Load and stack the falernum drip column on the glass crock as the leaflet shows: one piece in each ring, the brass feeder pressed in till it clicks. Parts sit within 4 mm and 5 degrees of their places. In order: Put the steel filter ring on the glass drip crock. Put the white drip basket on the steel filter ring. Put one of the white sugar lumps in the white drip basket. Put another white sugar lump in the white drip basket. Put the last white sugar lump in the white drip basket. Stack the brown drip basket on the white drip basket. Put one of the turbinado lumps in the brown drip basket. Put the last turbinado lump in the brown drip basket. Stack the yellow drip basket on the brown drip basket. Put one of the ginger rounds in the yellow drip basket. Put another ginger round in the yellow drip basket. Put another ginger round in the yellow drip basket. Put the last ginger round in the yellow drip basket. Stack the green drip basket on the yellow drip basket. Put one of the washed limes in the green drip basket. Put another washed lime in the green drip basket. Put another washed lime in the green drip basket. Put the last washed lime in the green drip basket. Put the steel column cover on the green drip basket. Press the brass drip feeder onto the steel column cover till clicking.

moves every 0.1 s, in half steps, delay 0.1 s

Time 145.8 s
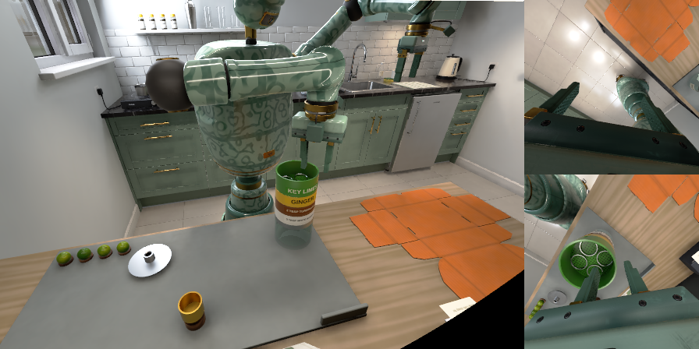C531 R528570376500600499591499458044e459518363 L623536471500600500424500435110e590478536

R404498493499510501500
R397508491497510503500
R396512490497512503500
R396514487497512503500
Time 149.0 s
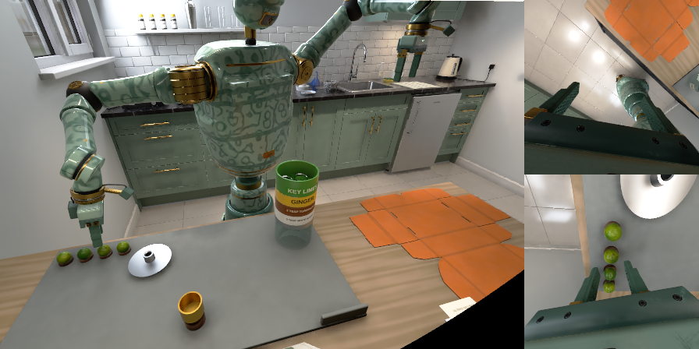C531 R385619367485598491551500414044e365537432 L623536471500600500424500435110e590478536

hold
hold
R501516501
R504534502
R504540499
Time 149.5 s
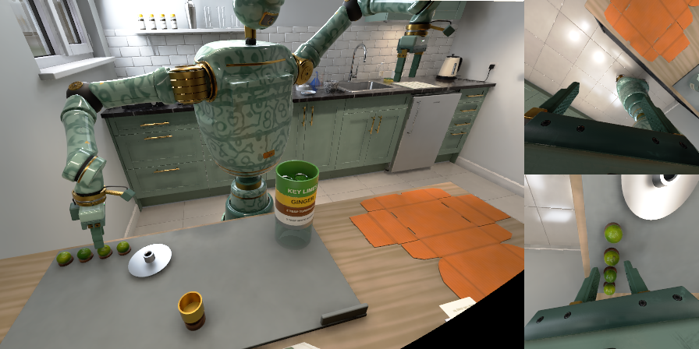C531 R386621367485598491551500414044e365538432 L623536471500600500424500435110e590478536

R503540500500500500497e503520489
R501534501e502520496
R500522500500500500497
R500512500
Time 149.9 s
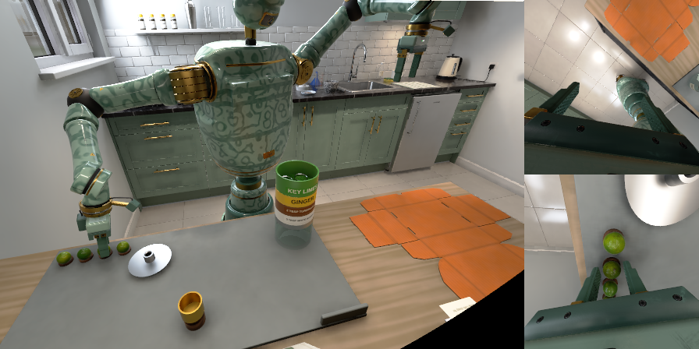C531 R386629367485598491551500414038e366542429 L623536471500600500424500435110e590478536

R501504501500500500497
hold
R499498501500500500497
hold
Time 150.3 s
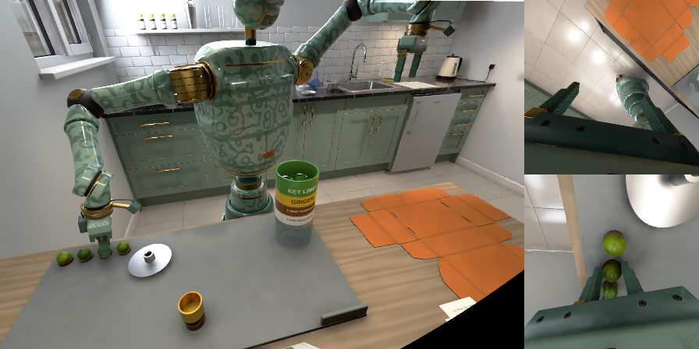C531 R386630367485598491551500414032e366542429 L623536471500600500424500435110e590478536

R500498500500500500497
hold
hold
hold
R500484500
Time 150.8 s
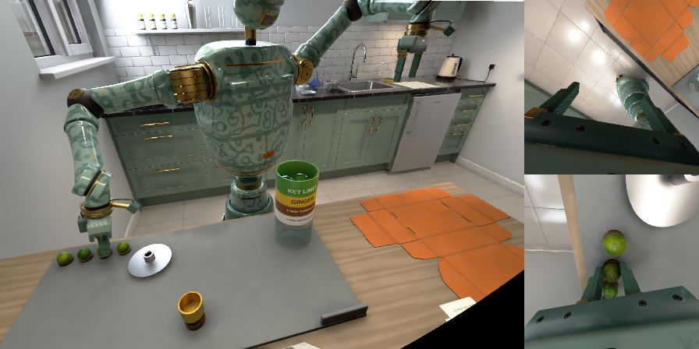C531 R386630367485598491551500414030e366542429 L623536471500600500424500435110e590478536

R503464500
R510440499500496500500e495474513
R521424497500494500500e495474513
R543422496500492500500e499474496
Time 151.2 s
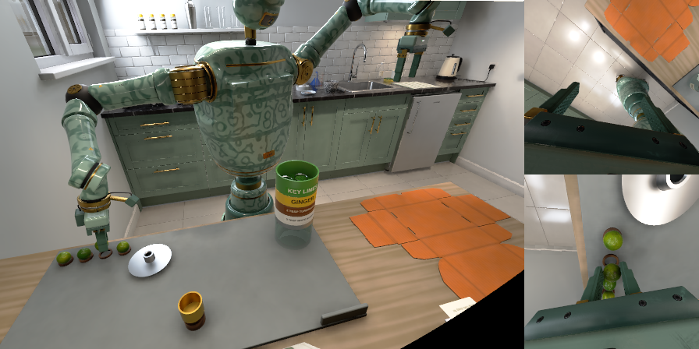C531 R387622367485598491552500415030e366539430 L623536471500600500424500435110e590478536

R563426491500490500500e501476477
R580440489500490500500e506484456
R591454490500490500500e511490441
R595462489501490499500e516496431
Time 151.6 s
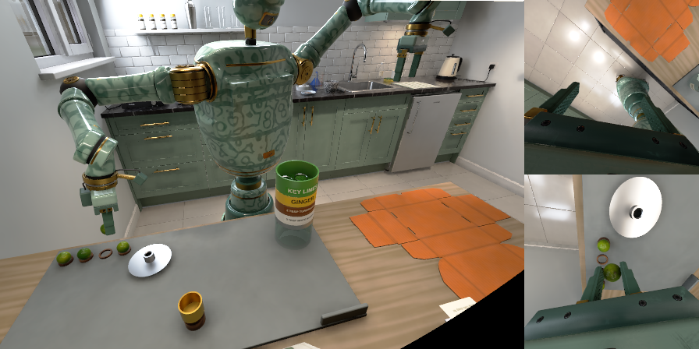C531 R400607365486598490558500418030e366534426 L623536471500600500424500435110e590478536

R595466489501490499500e520500427
R595466489500490500500
R598466492500490500500
R599468496501490499500
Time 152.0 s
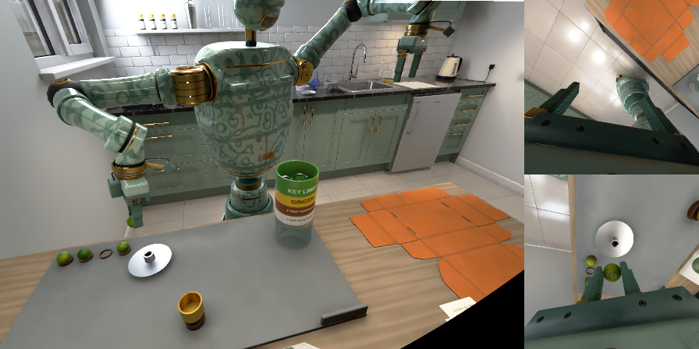C531 R421599362486598489564500423030e371533409 L623536471500600501424500435110e589478536

R598470500501490499500
R596468504499490499500
R596468507499490499500
R596468513501490499500e571490424
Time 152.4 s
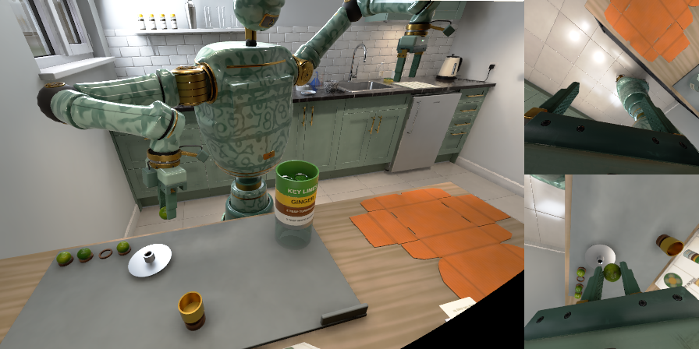C531 R443591362487598488569500428030e382532390 L623536471500600501424501435110e589478536

R596468515501490499500e578486428
R594468520500490500500e584482434
R594466522500490500500e585480441
R594464525500490497500
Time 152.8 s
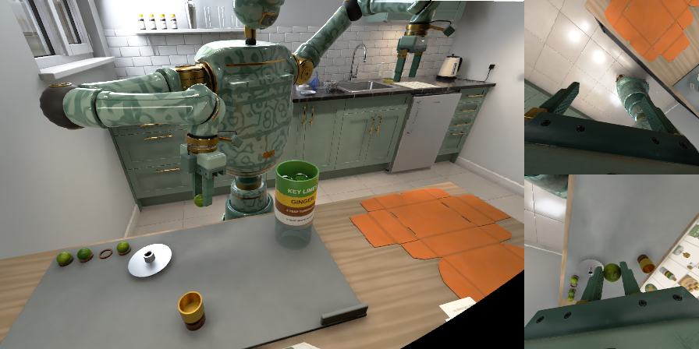C531 R464584365488598487575500433030e399529374 L623536471500600501424501435110e590478536

R594464525500490497500
R592464527500488500500
R590464524500488500500
R591462522501490499500
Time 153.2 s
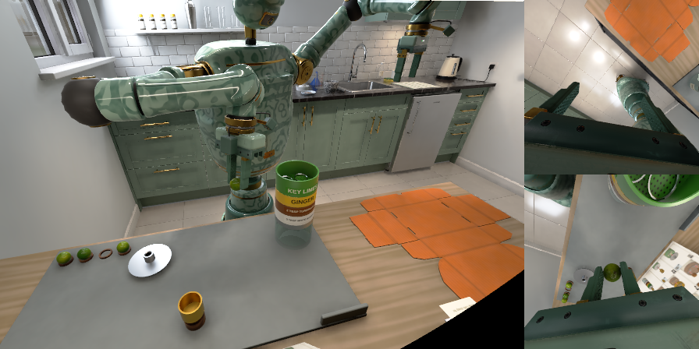C531 R485576370489598486580500440030e421525364 L623536471500600501424501435110e590478536

R593462521501490499500
R593468518499488499500
R589476514499488499500
R565494508501490499500
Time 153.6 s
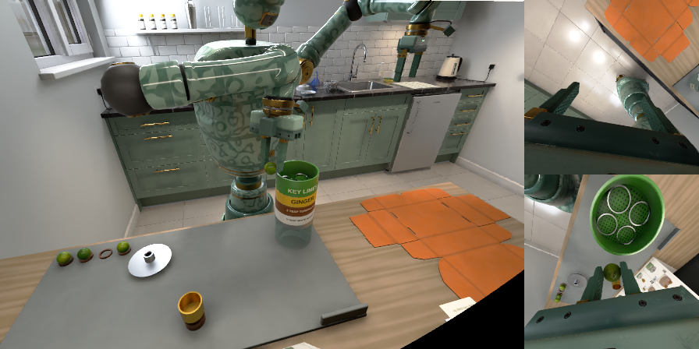C531 R506569374490598485585500447030e443519361 L623536471500600501424501435110e590478536

R541510503501494499500
R516510499
hold
hold
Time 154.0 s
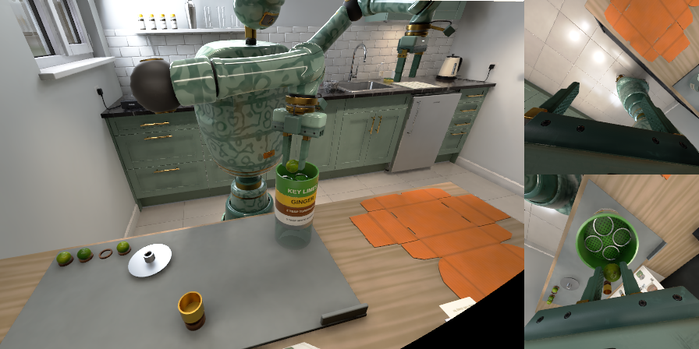C531 R516569375491599485587501451030e453518362 L623536471500600501424500435110e590478536

hold
R500500500
hold
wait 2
R500522503
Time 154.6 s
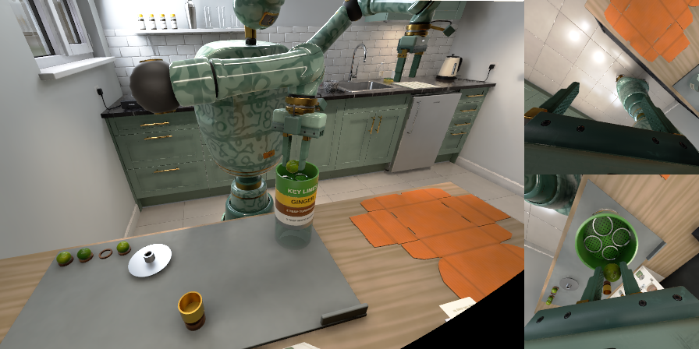C531 R516569375491599485587500451030e452519362 L623536471500600500424500435110e590478536

R500544503
R501552501
R500548500
R499536501
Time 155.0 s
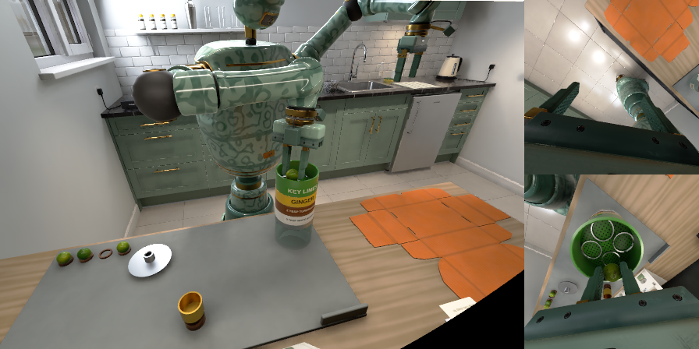C531 R517577375491599485587500450030e453523361 L623536471500600500424500435110e590478536

R499522501
R500512500
R500502500500500500505
hold
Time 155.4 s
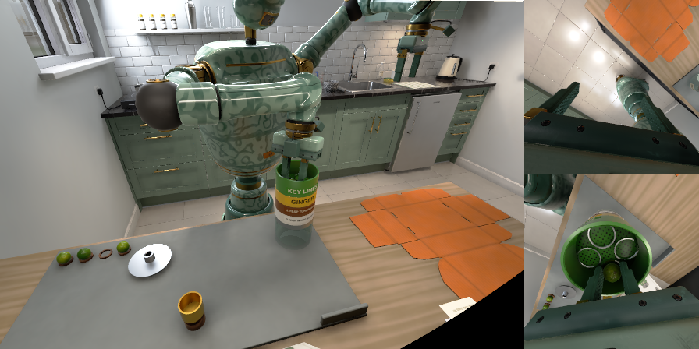C531 R517583375491599485587500451030e453527361 L623536471500600500424500435110e590478536

hold
hold
R499492501
R499484501
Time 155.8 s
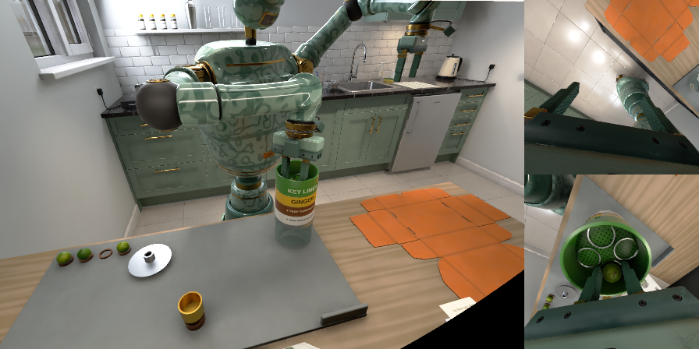C531 R517583375491599485587500451035e453527361 L623536471500600500424500435110e590478536

R499472501
R500464500
R500456500
R496452501500500500509
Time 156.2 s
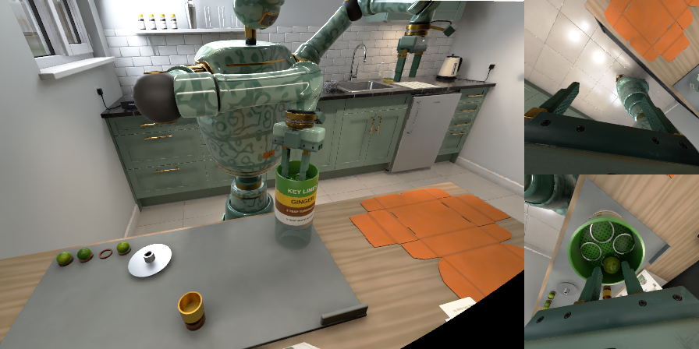C531 R517576375491599485587500451035e453523361 L623536471500600500424500435110e590478536

R480458499501502499500
R458468498503506497500
R432490494504508496500
R411514492506512497500e405526497
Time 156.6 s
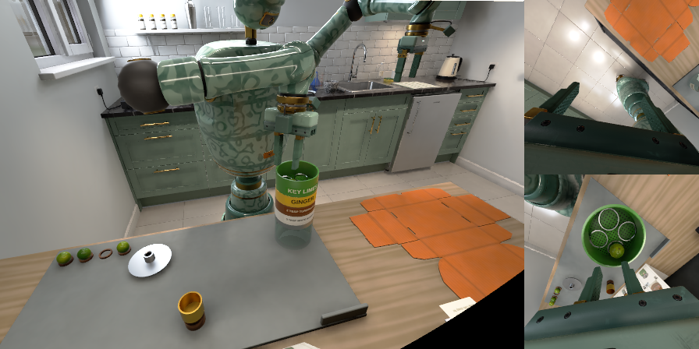C531 R510568375493599487586499448035e447518361 L623536471500600500424500435110e590478536

R404528490507512496500
R403534489507512496500
R404536487506512497500
R404536487506512497500
